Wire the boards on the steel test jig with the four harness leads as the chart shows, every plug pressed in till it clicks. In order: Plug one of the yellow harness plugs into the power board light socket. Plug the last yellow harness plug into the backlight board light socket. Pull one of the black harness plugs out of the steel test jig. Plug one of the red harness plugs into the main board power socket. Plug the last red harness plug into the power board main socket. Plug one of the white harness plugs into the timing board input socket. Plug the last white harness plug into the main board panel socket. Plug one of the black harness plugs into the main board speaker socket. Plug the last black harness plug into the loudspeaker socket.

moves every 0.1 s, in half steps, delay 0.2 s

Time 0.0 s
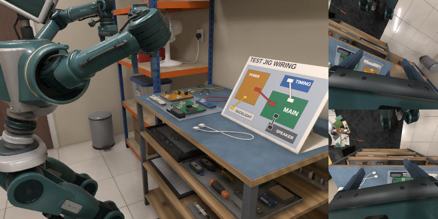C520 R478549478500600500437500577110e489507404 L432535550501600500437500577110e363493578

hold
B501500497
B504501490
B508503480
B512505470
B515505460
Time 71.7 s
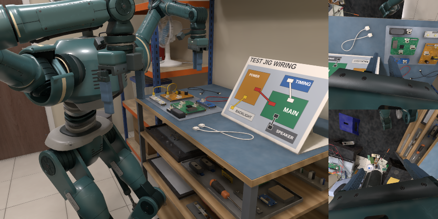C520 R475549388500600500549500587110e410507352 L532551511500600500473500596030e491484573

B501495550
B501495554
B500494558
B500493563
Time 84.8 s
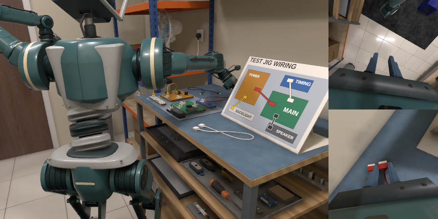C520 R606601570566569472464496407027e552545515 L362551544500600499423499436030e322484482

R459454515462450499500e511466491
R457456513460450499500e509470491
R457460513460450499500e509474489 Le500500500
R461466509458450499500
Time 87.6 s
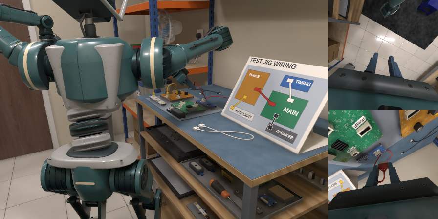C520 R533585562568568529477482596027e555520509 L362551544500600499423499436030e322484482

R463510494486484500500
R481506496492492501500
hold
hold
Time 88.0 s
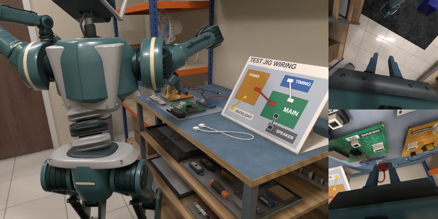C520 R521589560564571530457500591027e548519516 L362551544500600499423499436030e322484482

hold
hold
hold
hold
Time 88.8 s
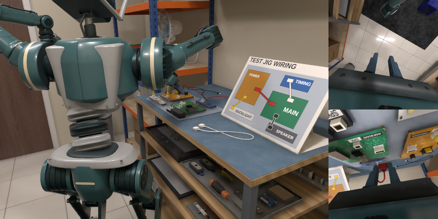C520 R520590560564571530456502590027e548519517 L362551544500600499423499436030e322484482

R500532496
R500534496500500498500
R500528498
R500518498
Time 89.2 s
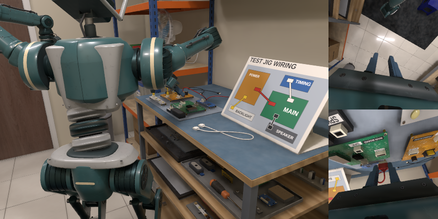C520 R520594559564571529457502590027e547521518 L362551544500600499423500436030e322484482

R500512500
R500508500
R500508498506500503500
R500508498511500507500
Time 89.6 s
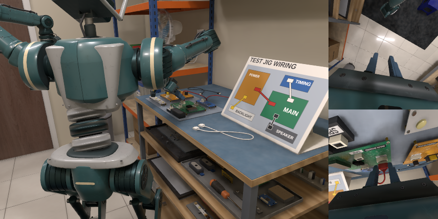C520 R520598559565570529457502590027e546523520 L362551544500600499423500436030e322484482

R500510498
R500510500496500500500
R498512500483500496500
R498514502477500493500
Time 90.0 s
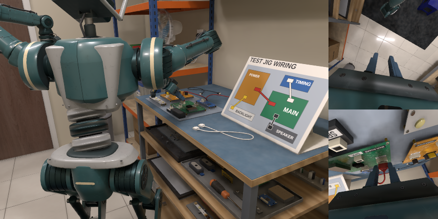C520 R520598559564570533457496590027e547524519 L362551543500600500423500436030e322484482

hold
R500514500497498504500
R500514500503498508500
R500514500505498507500
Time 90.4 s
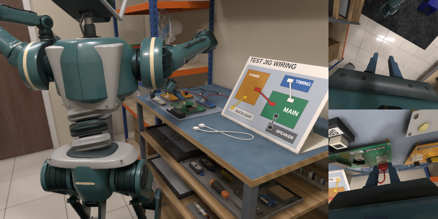C520 R520598559568569526458507591027e544524522 L361551543500600500423500436030e322484482

R500510500505500505500
R500510500
hold
hold
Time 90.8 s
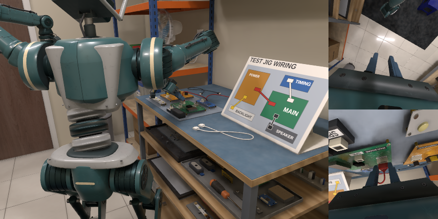C520 R520599559566569529457503590027e545524521 L361551543500600500423500436030e322484482

hold
hold
hold
R500512500509498509500
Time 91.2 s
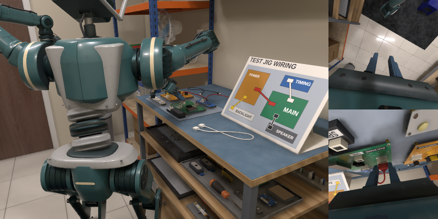C520 R520599559566569529458502591027e545524521 L361551543500600500423500436030e322484482

R500514498518498514500
R500516498
R500516500497500504500
R500514502486500498500
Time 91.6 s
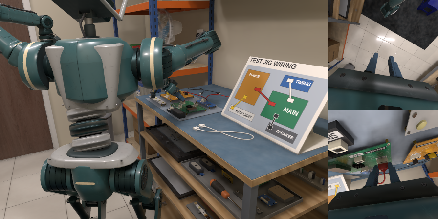C520 R520599558563569535457494590027e547524519 L361551543500600500423500436030e322484482

R498512502481500494500
R498512504477500493500
R498512504477500493500
hold
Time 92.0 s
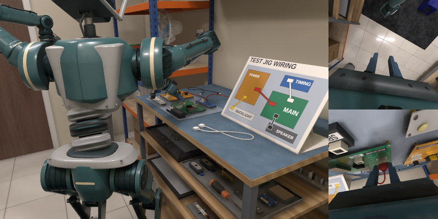C520 R520600558565569530457501590027e546525520 L361551543500600500423500436030e322484482

R500512502496498502500
R500512500507498507500
R500514500516498512500e514500486
R500514498520498514500
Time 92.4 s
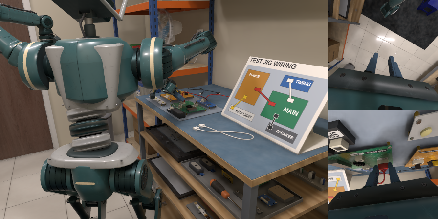C520 R520600559568569524458511590027e543524523 L361551543500600500423500436030e322484482

R502512498520498514500
hold
R500512498498500504500
R500512500488502499500
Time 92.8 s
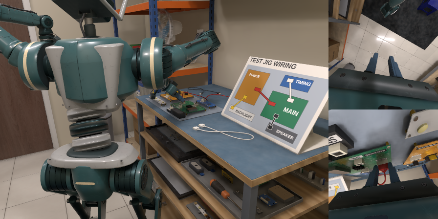C520 R520600559563569535457495590027e546524519 L361551544500600499423500436030e322484482

R500512500481500496500
R498512502477500493500
R498510502475500491500
hold
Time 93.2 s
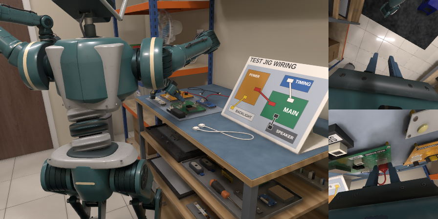C520 R520600559565570530457500590027e545524521 L361551543500600500423500436030e322484482

R500512500496498502500
R500512500509498507500
R502512498516500512500
R502512498520500514500
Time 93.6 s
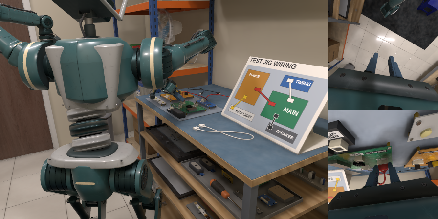C520 R520600559568569524458511590027e542524523 L361551543500600500423500436030e322484482

R502510498520498514500
hold
R500512500498500504500
R500512500490500497500
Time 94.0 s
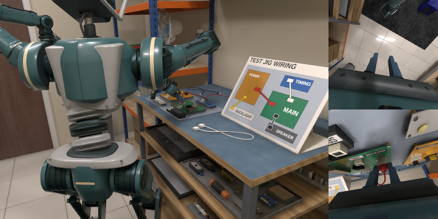C520 R520600558563569534457495590027e547524519 L361551543500600499423500436030e322484482

R500512502481500494500
R498512502477500493500
R498510502477500493500
R500510502490500499500
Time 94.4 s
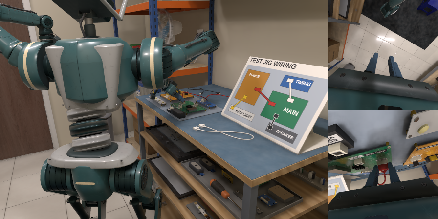C520 R520600559565569530457501590027e545524521 L361551543500600500423500436030e322484482

R500512500505498505500
R500512500509498509500
R500512500507500507500
R500510500503500506500
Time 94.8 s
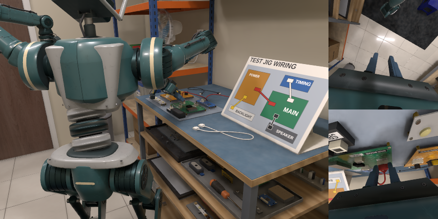C520 R520600559567569526458507590027e543524522 L361551543500600500423500436030e322484482

R500510500
hold
hold
R500506500
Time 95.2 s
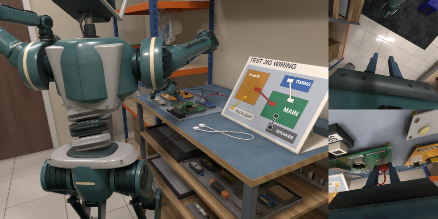C520 R520600559566569529457502590027e545524521 L361551543500600500423500436030e322484482

R500502500
R500500502
R500496502
hold
hold
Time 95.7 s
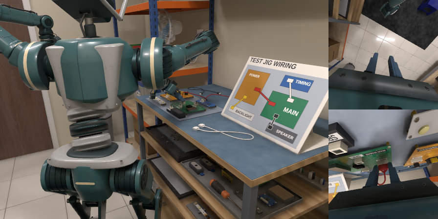C520 R520600559565570529457502590027e545524521 L362551544500600499423499436030e322484482

hold
hold
R500496502502500498510
R500496502502500498508
R500496500
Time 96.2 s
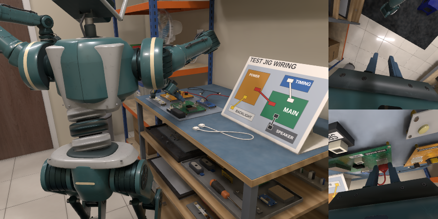C520 R520600559564571528457503590027e545524520 L362551544500600499423499436030e322484482

hold
R500500498500500500505
R498498498
R492490497
R485480494
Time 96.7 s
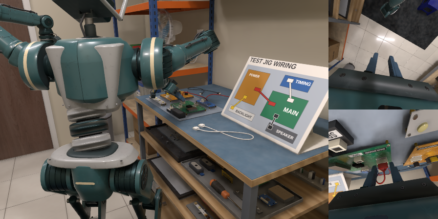C520 R520600559565570529457502590035e545524520 L362551544500600499423499436030e322484482

R481466490
R478448488
R477428491
R479412490
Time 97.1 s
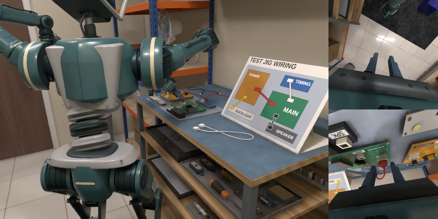C520 R517595557565570529457502590040e545521521 L362551544500600499423499436030e322484482

R489410493504504500500e494440481
R502420500512512501500e491434477
R517438508523522503500e501456476
R534458516531532504500e513484478
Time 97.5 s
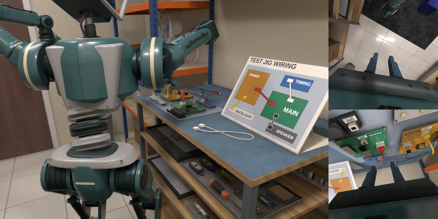C520 R513577556565570529458501591040e544511518 L362551544500600499423499436030e322484482

R549476520539540505500
R557490523545544507500
R561498525547546508500
R563502523548548510500
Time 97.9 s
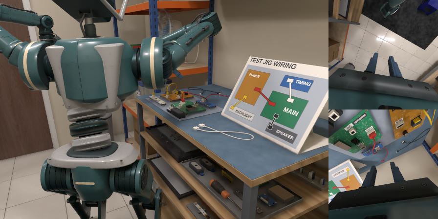C520 R519567558569566529480479596040e546506513 L362551544500600499423499436030e322484482

R563504521548546510503
R563506521547546508500
R565508520547548508500
R565512518545548509500
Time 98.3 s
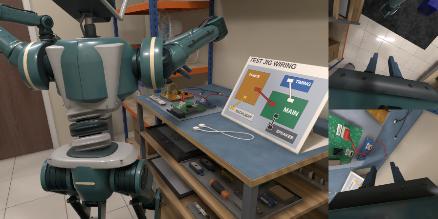C520 R533567563575561526515446583040e551511509 L362551544500600499423500436030e322484482

R565514518545546509500
R562518517547546508500
R562520517547548508500e507516495
R560520517545548509500e504516500
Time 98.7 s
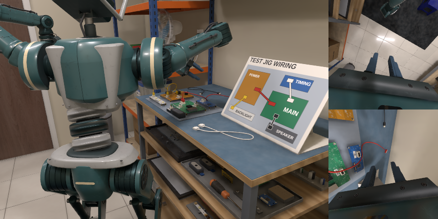C520 R547570567579558519543424549043e555517507 L362551544500600499423500436030e322484482

R560522515545548507500
R560524513545548505500
R558526513547548504500
R554526516547548504500
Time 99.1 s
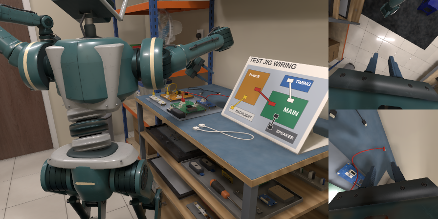C520 R561574571581557510558418502043e557521506 L362551544500600499423500436030e322484482

R554526514547548504500
R552526514547548502500
R552528512547548502500
R548528514547548502500
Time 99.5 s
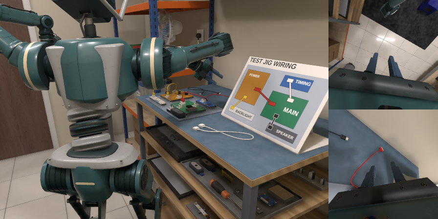C520 R573580574581558500552428454043e557527507 L362551544500600499423500436030e322484482

R546528515547548502500
R544528515547546502500
R544528515547548502500
R542526515545548505500
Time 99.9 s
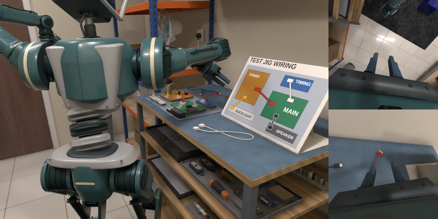C520 R584586577578561491528452417043e555532511 L362551544500600499423500436030e322484482

R538524514541544503500
R534522512537538504500
R525518511531530502500
R517510506520522502500
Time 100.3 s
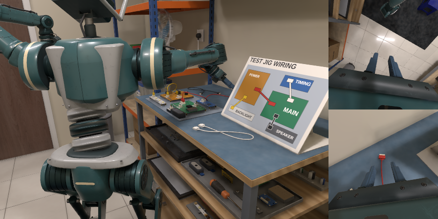C520 R594592580573567486496483401043e552537515 L362551544500600499423500436030e322484482

R509506505510512501500
R504502502
R500500500502500500500
hold
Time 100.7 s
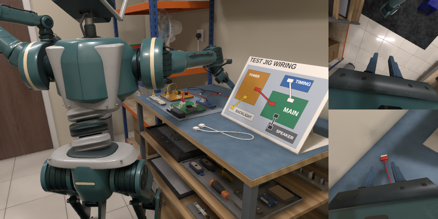C520 R598595581569571484478499402043e550540517 L362551544500600499423500436030e322484482

R500500500
hold
hold
R508508497500500502500
R517516494501500506500
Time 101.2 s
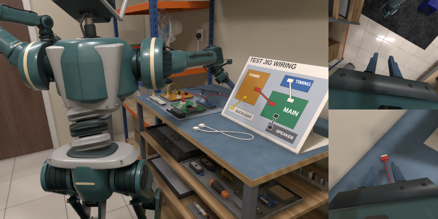C520 R598595581569571485478500402043e550540517 L362551544500600499423499436030e322484482

R533526490501500510500
R541534489503500512500
R539538487503500512500
R531536490501500510500
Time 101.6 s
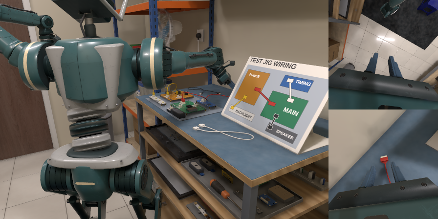C520 R602598580566573485478500402043e551541516 L362551544500600499423500436030e322484482

R519530494
R508522499
R502514500
R500508502
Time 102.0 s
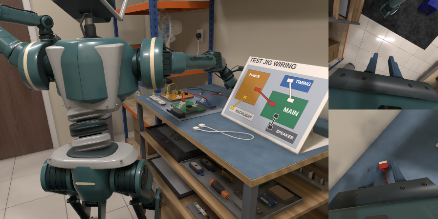C520 R609605578561578486478500402043e550545517 L362551544500600499423500436030e322484482

hold
R500504500
hold
hold
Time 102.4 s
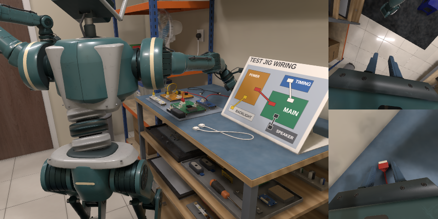C520 R609607578561578486478500402043e549546518 L361551544500600499423500436030e322484482

R500500500
R500494500
hold
hold
hold
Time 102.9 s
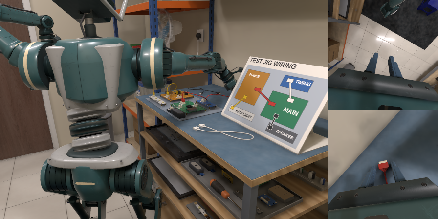C520 R609606578561578486478500402043e549546517 L362551544500600499423499436030e322484482

R500500500502500500460
R500500500502500500460
R502500500500500500460
R500500502500500500467
hold
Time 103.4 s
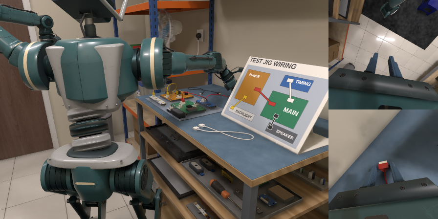C520 R609606578561578487478500402033e550545516 L362551544500600499423500436030e322484482

hold
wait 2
R500492500498498500500
R498482500
R494468501494492499500
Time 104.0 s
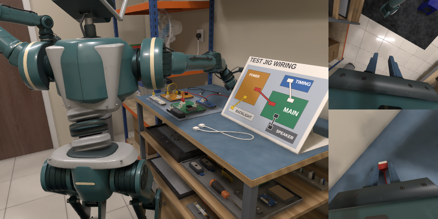C520 R609606578561578487478500402027e550546517 L362551544500600499423500436030e322484482

R488458503487482495500
R482450504477470493500
R474446505469462492500e512466486
R468446506465454490500e512462486 Le500500502
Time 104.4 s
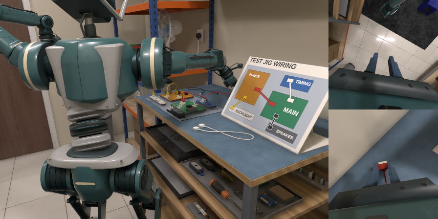C520 R607600578563576487485496401027e552542515 L362551544500600499423499436030e322484482

R464450506460450489500
R464456502458448489500
R462458499457448491500
R461462497457448493500
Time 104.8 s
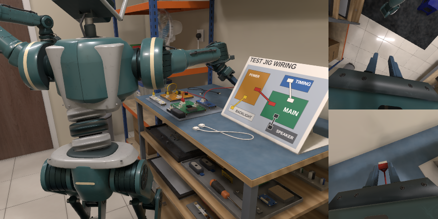C520 R601588580572568491517470406027e555535512 L362551544500600499423499436030e322484482

R461464495457448493500
R461470491457448493500
R456474489457448493500
R456478489457448493500
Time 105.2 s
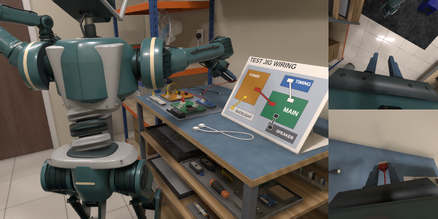C520 R592580579578562500547441434027e558529506 L362551544500600499423499436030e322484482

R454480487457448493500
R452484486459448493500
R450488486459448493500e509484477
R448494486457448493500e506482481
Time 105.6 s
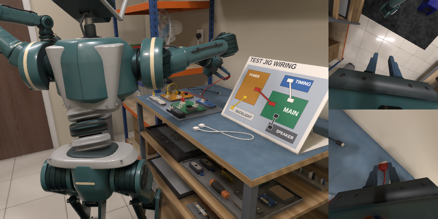C520 R582575577579560512561424479027e561526501 L362551544500600499423499436030e322484482

R446498488457448491500
R442502491458448489500
R439506491458448489500
R435510496458448489500
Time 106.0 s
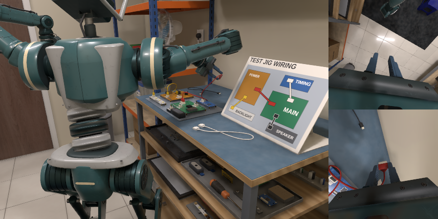C520 R571573574576561523555421528027e563523496 L362551544500600499423499436030e322484482

R432514500458448487500
R426518505458450485500
R423522511456450485500e471478544
R418526520454452485500
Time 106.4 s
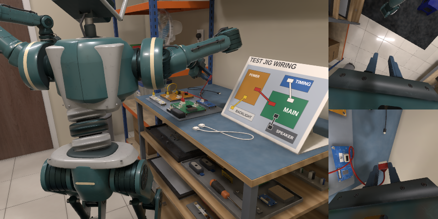C520 R557575573570563533528432568027e562521497 L362551544500600499423499436030e322484482

R415530526454454483500
R412534535454454483500
R412534543454456485500
R419534544456462487500
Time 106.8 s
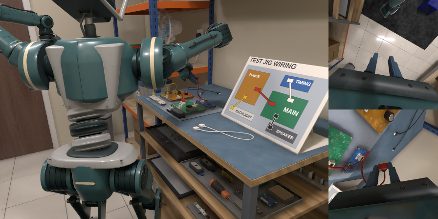C520 R539581577566566535492459591027e553517509 L362551544500600499423499436030e322484482

R428530541462468488500
R447522531473478491500
R466514520483486494500
R485506510
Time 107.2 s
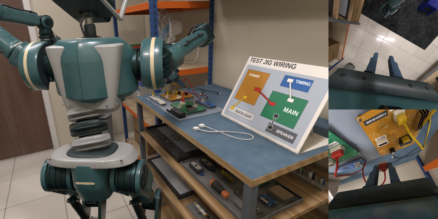C520 R521588586563571531463492592027e538517524 L362551544500600499423499436030e322484482

R497502504498498500500
hold
hold
hold
